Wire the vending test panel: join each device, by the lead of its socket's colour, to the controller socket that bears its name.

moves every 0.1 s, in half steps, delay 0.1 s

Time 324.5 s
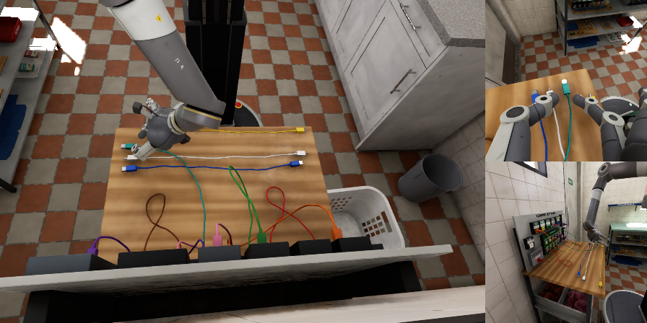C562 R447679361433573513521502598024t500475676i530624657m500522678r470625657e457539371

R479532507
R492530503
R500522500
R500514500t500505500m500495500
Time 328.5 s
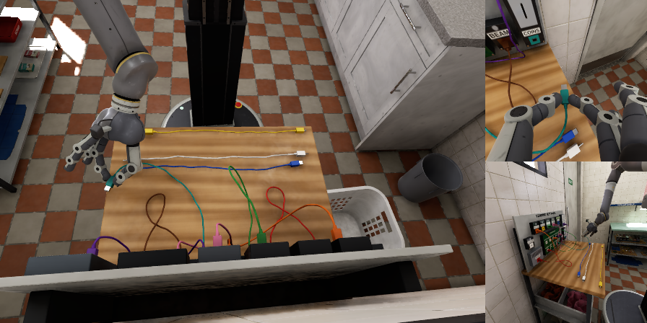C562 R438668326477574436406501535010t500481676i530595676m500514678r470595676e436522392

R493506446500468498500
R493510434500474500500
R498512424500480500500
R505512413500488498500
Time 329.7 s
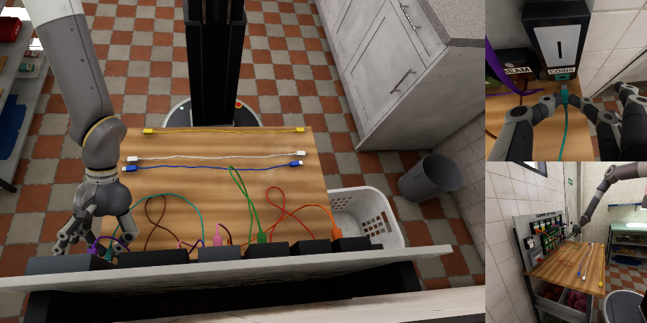C562 R443675283497574432400503508010t500481676i530595676m500514678r470595676e442539381

Rt500509497m500487495r500498501
R500500500i500499500r500499500
hold
Rr500501500
R501498496498500498500
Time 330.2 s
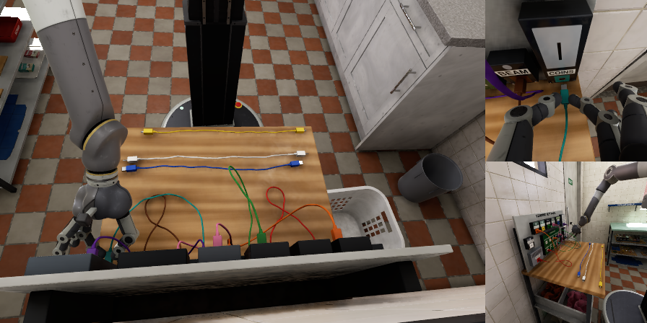C562 R443675283497573432400503508011t500480676i530593677m500514678r470593677e442540380

R505498489
R504500487498500498500
R504500487
R500500488
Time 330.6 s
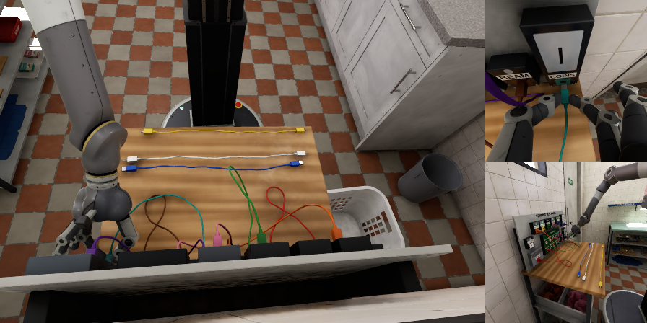C562 R443675281498573431400504508011t500480676i530594676m500514678r470594677e442541380

R500500488
R501500490
R501500492
R501500494t500512495i500501500m500484493
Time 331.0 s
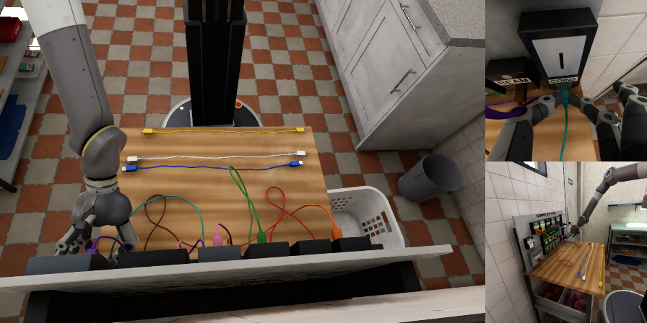C562 R444675278498573431400505508011t500480676i530594676m500514678r470594677e442542380

R501500494t500514495m500481492r500500499
Rt500516494m500478490
Rt500517493m500475489
Rt500520492m500471486r500501500
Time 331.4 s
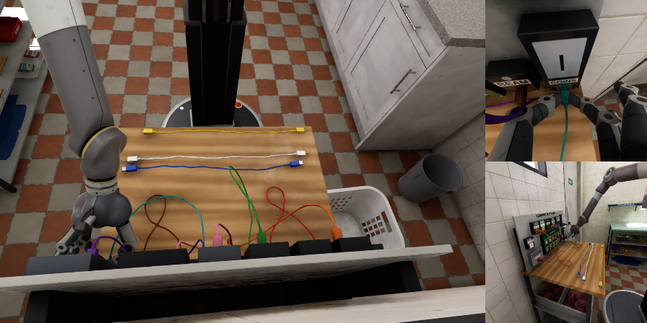C562 R444675278498573431400505508010t500480676i530595676m500514678r470594676e442542379

R501500494
R500500488
R502500484
R502500482
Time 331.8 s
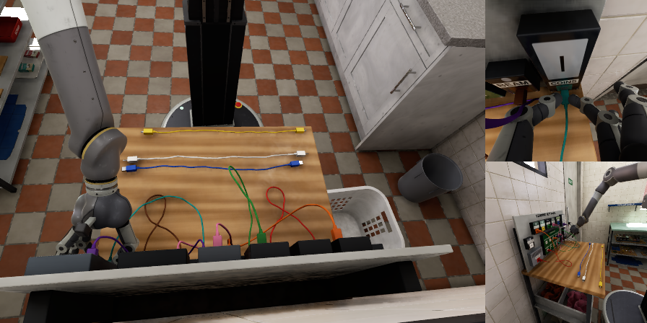C562 R444675277498573431400505508009t500481676i530595676m500514678r470595676e443543379

R501500480
R502502482
hold
R504502485
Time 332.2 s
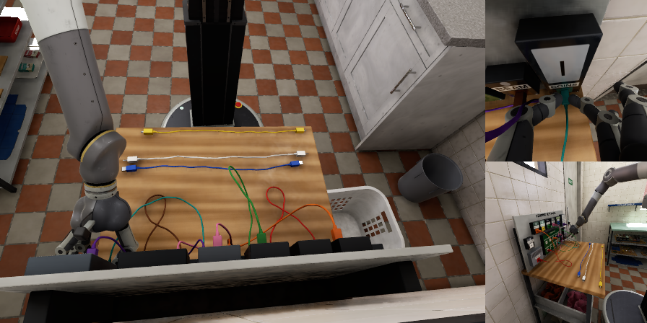C562 R444675276498573431400505508009t500481676i530595676m500514678r470595676e443543378

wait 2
R503500490t500517493i500503499m500474488r500503499
R501500494t500508496i500514492m500487494r500514492e504500497
R501500496t500498499i500524485m500502499r500517491e505500495
R502500500t500497500i500522486m500505500r500520487
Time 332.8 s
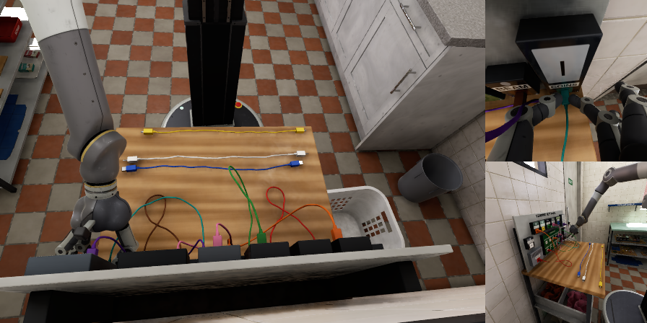C562 R444675276498573431400505508010t500481676i530598675m500514678r470598675e444543378

R501494508t500494501i500515489m500509501r500518487
R498486518t500493501i500510493m500508501r500513489
R490472534t500496500m500505500
R486460546500502502500m500501500r500504497
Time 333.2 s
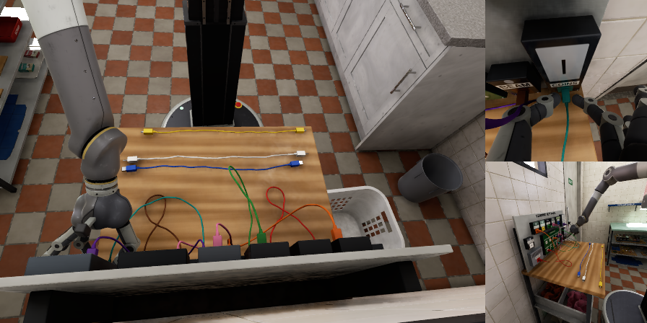C562 R444674278498572431400505508022t500477676i530621660m500522678r470621660e443541379

R481454557501508504500m500499500
R480458563502514502500
R486468560502522502500m500499500
R489478558502530502500
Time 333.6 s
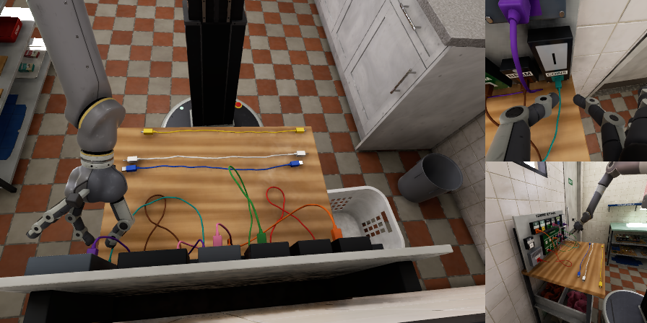C562 R440664290492573432401503514025t500475676i530624657m500523678r470625656e443527383

R499486557500534500500
R505492554500536500500
R507498556502538500500e557476472
R511500555502540500500
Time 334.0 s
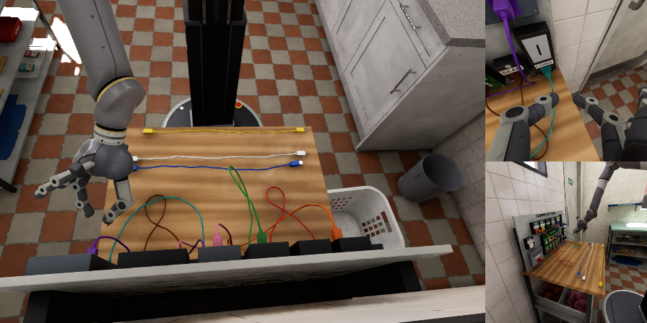C562 R439661303476573436407503538025t500475676i530624657m500523678r470625657e451518381

R515502554500540502500
R513506555500538502500
R513508553502538502500
R514508549502538500500
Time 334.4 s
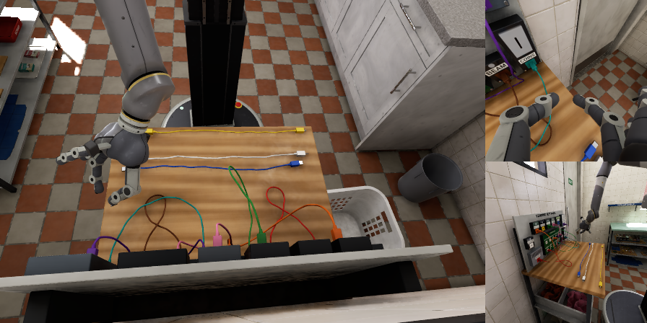C562 R441661315459573446422503563025t500475676i530624657m500523678r470625657e461515376

R516508544500538500500
R516510544500538502500
R514512545502538502500
R516512542502540500500
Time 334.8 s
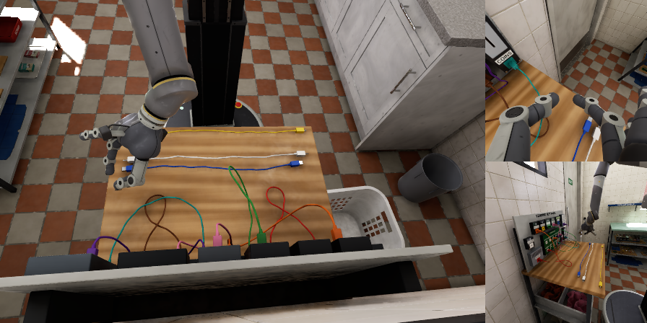C562 R443662326445573460443503582025t500475676i530624657m500523678r470625657e470515372

R515514540500540500500e530514484
R517516540500538502500e526522482
R519520540502538500500e528522482
R523522537502538500500e528524482
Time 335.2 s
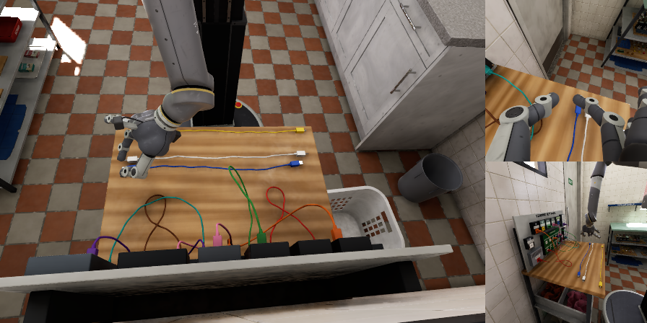C562 R446665336436573478470503595025t500475676i530624657m500523678r470625657e477518368

R527526537500538500500e526528482
R529528539500536500500e522530485
R529528537500532500500e518532486
R524524529502528500500
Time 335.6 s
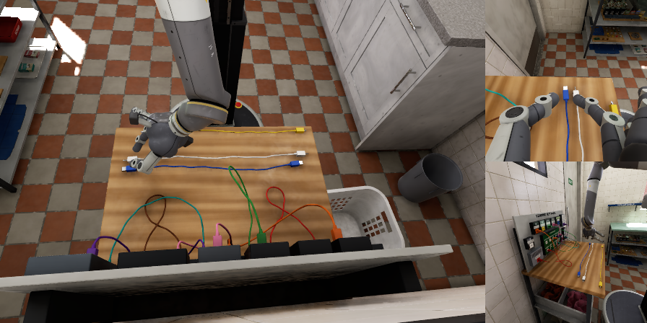C562 R452671346432574497498503600025t500475676i530624657m500523678r470625657e483524365

R517518520502520500500
R512512513500512500500
R505504505500506500500
hold
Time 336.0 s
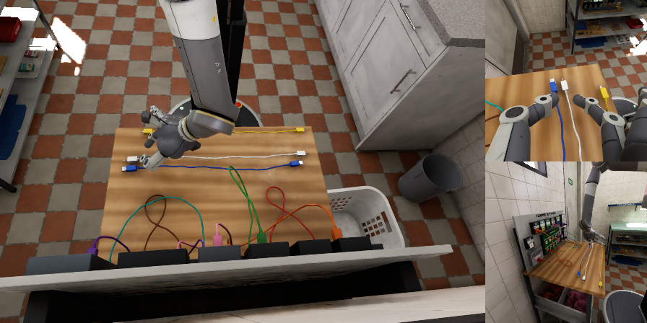C562 R456675351433573508514502599025t500475676i530624657m500523678r470625657e485529363

R500500500
hold
R498502500
R492506501
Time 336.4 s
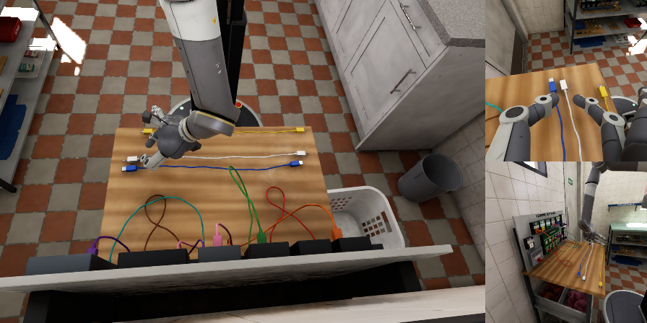C562 R456675351433573509515502599025t500475676i530624657m500523678r470625657e485529363

R480512503
R467520506500498500500
R457528510500496500500
R461530507500496500500e478528499
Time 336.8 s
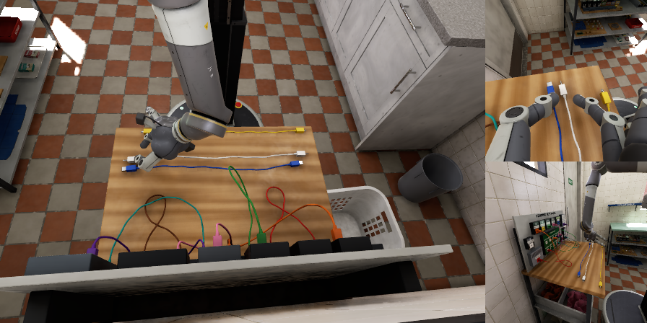C562 R451679352433573508514502599025t500475676i530624657m500523678r470625657e483531362

R471528506e482530498
R482524504e492524497
R495520505e497522496
R500516502e498516498
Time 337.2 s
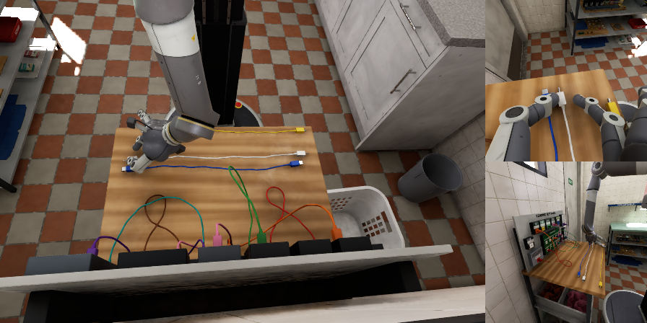C562 R445685353432573508513501599024t500475675i530624657m500523678r470625657e480537362

R502516502500498500500t500499501e500516498
R500516502
R500512502t500502501m500496500
R501508504t500504501m500495500
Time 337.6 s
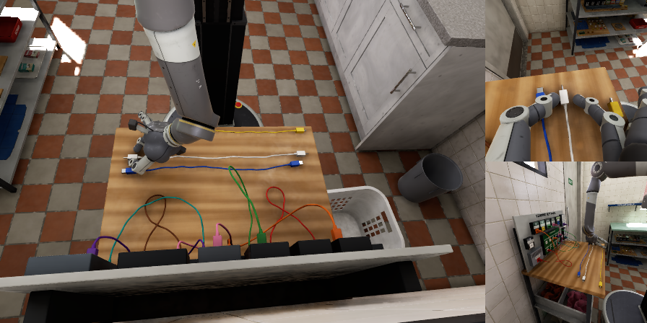C562 R445687354432573507512501599024t500476675i530624657m500523678r470626655e479540361

R501508506
Rt500505500m500495500
R499510508t500506500m500495500
Rt500507499m500495500
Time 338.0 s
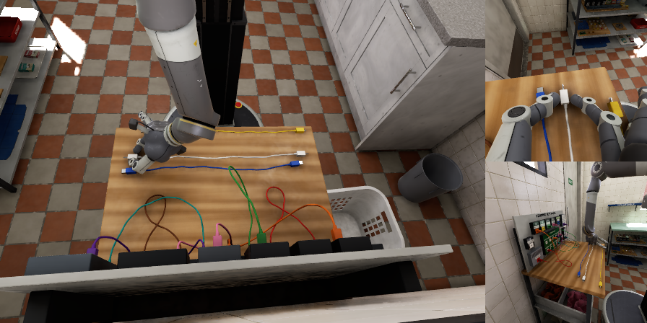C562 R445687354432573506512502599018t500476677i530624657m500518678r470626655e480539361

R499510506m500495500
Rt500508499m500495500
Rt500509497i500498502m500490496r500497503
Rt500516493i500494505m500480490r500493506
R499504506t500522490i500493506m500472484r500490508
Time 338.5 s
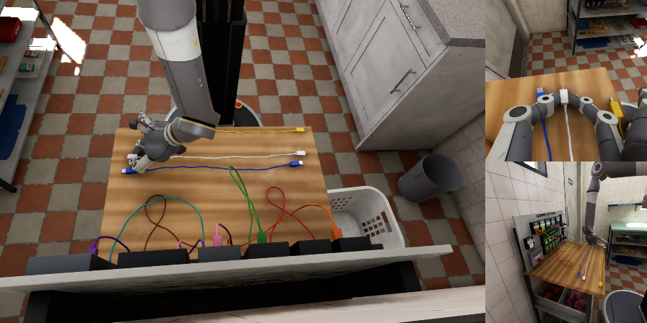C562 R445687354432573506512503599012t500478677i530624657m500514679r470627655e480539361

R499494506t500521491i500492506m500474486r500491508
R500476502500496500500t500521491i500492506
R502460498500492500500i500492506r500492506
R507448495500484500500t500518493i500492505m500477489r500492506e505452509
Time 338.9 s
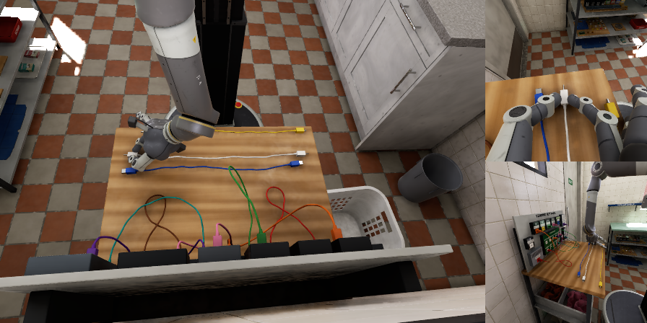C562 R445685355432573506511501599009t500479676i530615664m500512677r470620661e480537362

R511444492500476500500t500513496i500492505m500485494r500492506e506444513
R515446492500470500500t500510497i500492505m500489496r500492505e508444515
R519450489500466500500i500492505r500492505e512450515
R524454487500466502500i500492505m500488495r500494504e512456513
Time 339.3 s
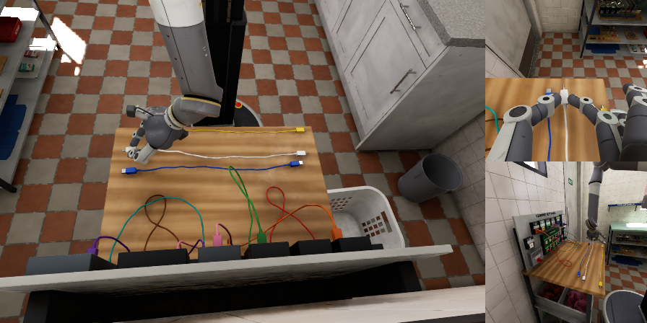C562 R448673353432573494493501600010t500479676i530606670m500513678r470610668e481525365

R527460488500466502500i500493504r500493504
R529466490500464500500
R529470490500464500500t500512495i500498501m500484493r500497501
R531474490498464500500t500514495m500481492r500498501
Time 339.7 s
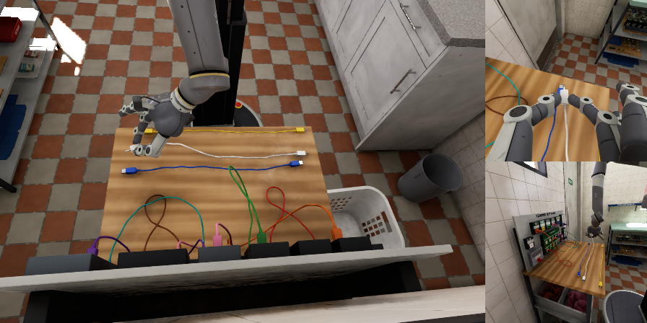C562 R453665350435573479470501595011t500479676i530598675m500513678r470603673e483515368

R533478492498464500500t500516494m500479490r500497501
R535478493500466500500t500518493m500476488r500496502
R537480493500466500500t500519492i500499500m500473486
R539482493500464500500t500520492m500472486r500497501e489484509
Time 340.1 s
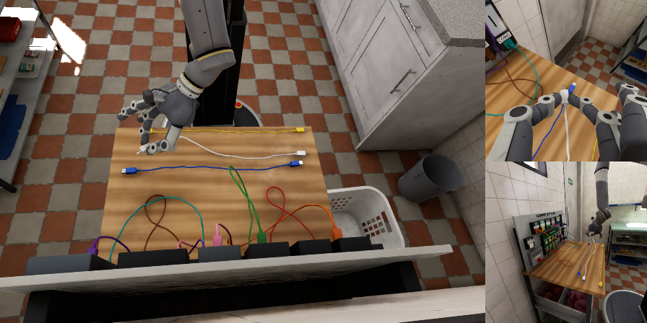C562 R461658348445573459442501581010t500480676i530597676m500513678r470598675e485510370

R540484495500464498500e487486512
R544482494500464498500i500498500r500498501e495484511
R552480495500464500500e501484510
R564480498500466500500
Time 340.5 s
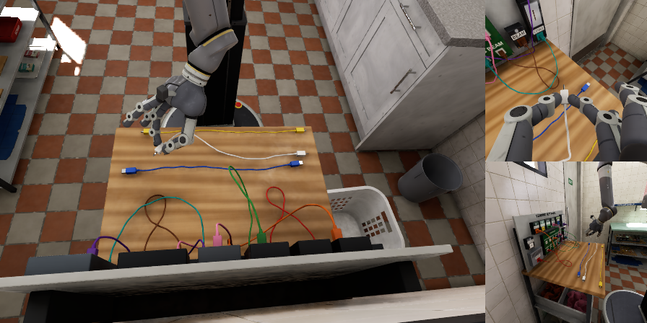C562 R471654346459573446422502562009t500480676i530596676m500513678r470595676e484507372

R572480495500466500500
R578478494500464500500
R584478497500464498500
R586480495500466498500
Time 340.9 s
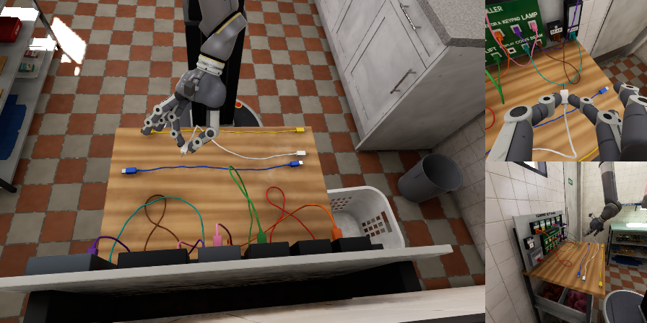C562 R487649344474573437408501539009t500480676i530594676m500513678r470595677e488502374

R586482493500468500500t500517493m500475488r500499500
R589482488500472500500t500518492m500474487
R587482487500476500500t500517493m500475488
R577484488500482498500t500512496i500499501m500484493r500499500
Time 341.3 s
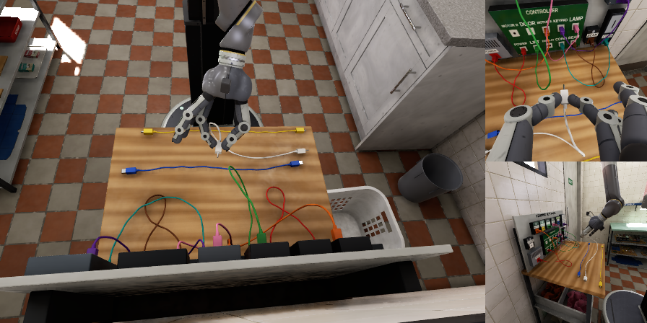C562 R507645343490573433401501515010t500480676i530594676m500513678r470594677e495498376

R563488488500486498500t500509497m500487495
R543492492500490500500r500501500
R524496495i500501500
R510498499500498498500
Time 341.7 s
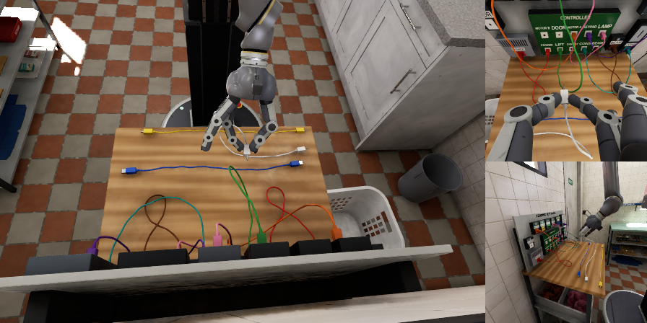C562 R522642340498573432400501504010t500480676i530593677m500513678r470593677e502496377

hold
hold
hold
R501500494
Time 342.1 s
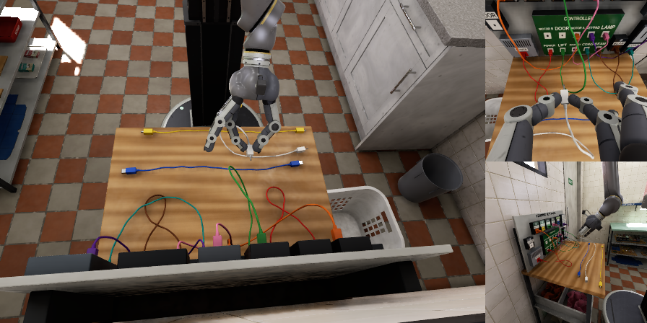C562 R523642340499573432400502503010t500480676i530595676m500514678r470595677e502495378

R502500486
R504500469
R508502453500498500500
R512504436
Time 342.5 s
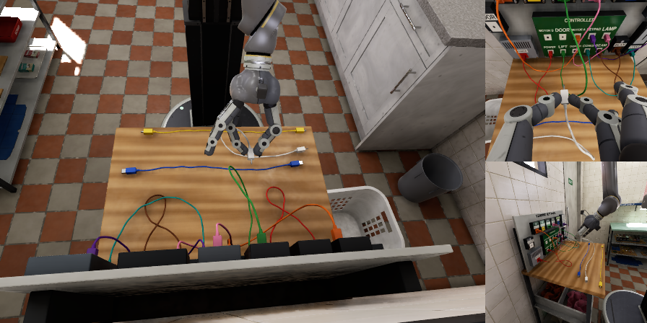C562 R523642336499573432400502503010t500480676i530595676m500514678r470595677e502495378

R512506422
R513510412500498502500t500511496m500484493
R512514410t500513495m500481491
R509518412t500515494m500478490
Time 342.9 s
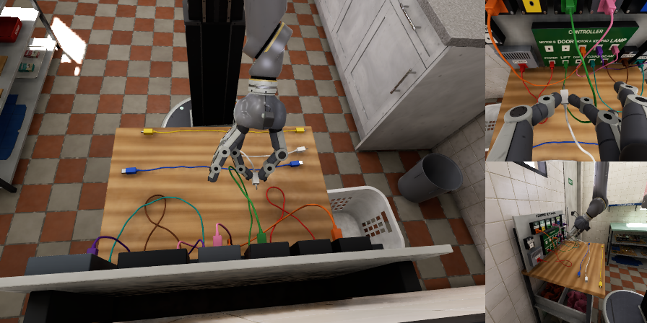C562 R526644319500573432400501502010t500480676i530595676m500513678r470595677e504498376

R505522415500500498500t500517493m500476488
R500524419500502498500t500520492m500473487
R497524428500502498500t500520491m500472486
R498520442500502498500
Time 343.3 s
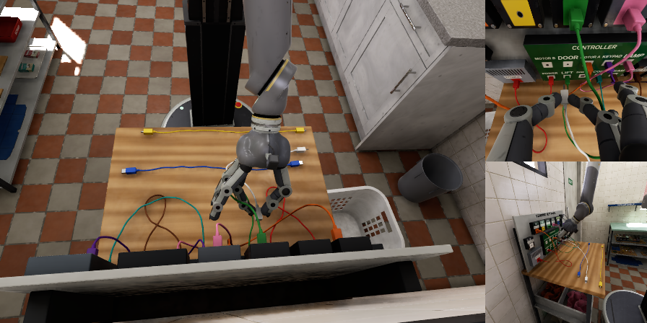C562 R527648302500573432400502502010t500480676i530595676m500513678r470595677e505505371

R496516456500502498500
R499512474
R500508488t500518493i500499500m500475488
R501502494t500516494m500478490r500499500
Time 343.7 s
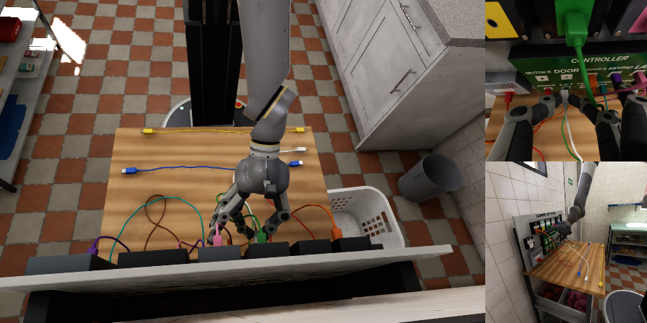C562 R527653290500574432400503503009t500480676i530595676m500513678r470595677e505511368

Rt500510496i500498500m500486494r500498500
Rm500487495r500499500
Ri500501500
R500498500r500501500
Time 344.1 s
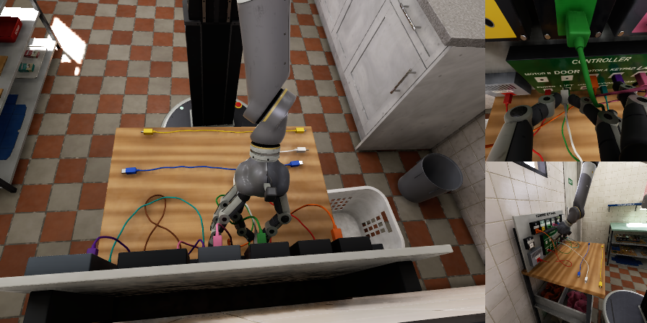C562 R527653289500573432400503503010t500480676i530593677m500514678r470593677e505511368

R495498493498504500500
R490498487498506500500
R494500485500504500500
R498500486
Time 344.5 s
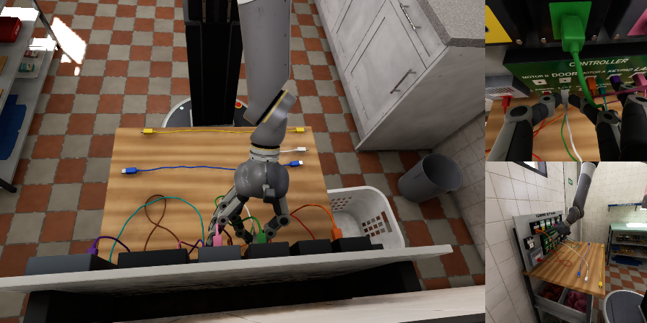C562 R526653288498573431400503506010t500480676i530594677m500514678r470594677e505512367

R500500488
R501500490
R501500490
R501500490
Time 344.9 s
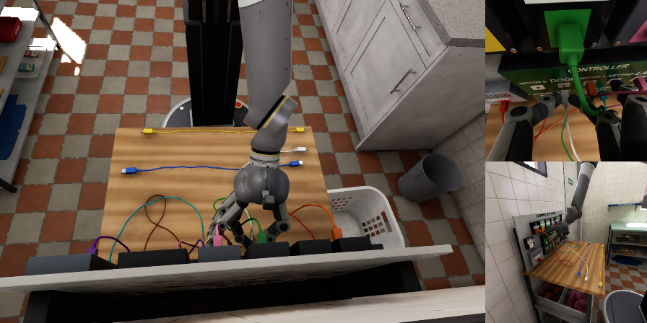C562 R526653285498573432400503506010t500480676i530594677m500514678r470594677e506513367

Rt500511496m500483493r500501500
Rt500513495m500480491
Rt500515494m500477490
Rt500517493m500475488
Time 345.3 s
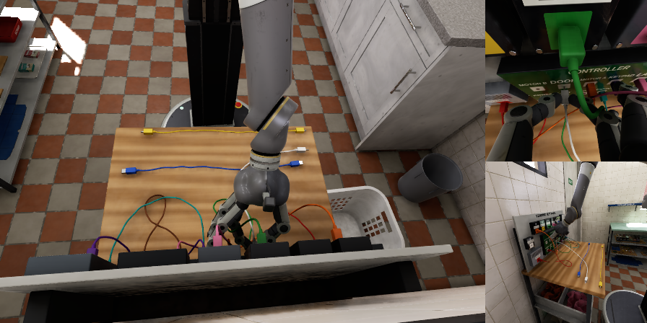C562 R526653284498573432400503506010t500480676i530594677m500514678r470595677e506513367

Rt500519492m500472486
Rm500471486r500500499
hold
R499500494t500519492r500499500
R499500490
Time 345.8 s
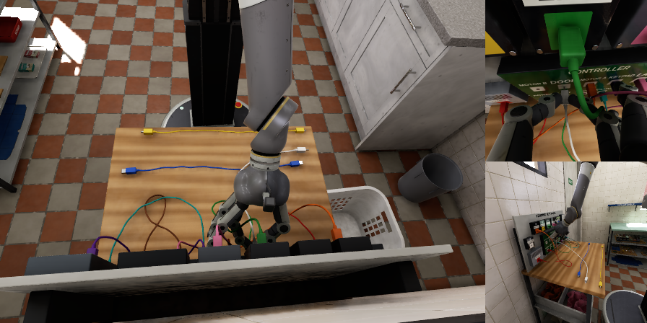C562 R526653284498573432400503506009t500481676i530594677m500514678r470595676e506513367

R500500486
R502502482
R499500480
R499500478
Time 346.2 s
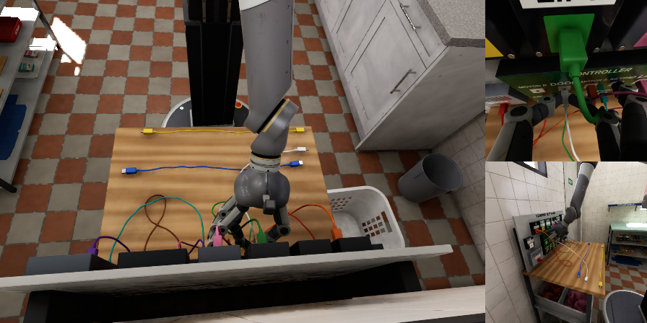C562 R526653283498573432400503506009t500481676i530594677m500514678r470594676e507513367

R499502478
R499502480
hold
hold
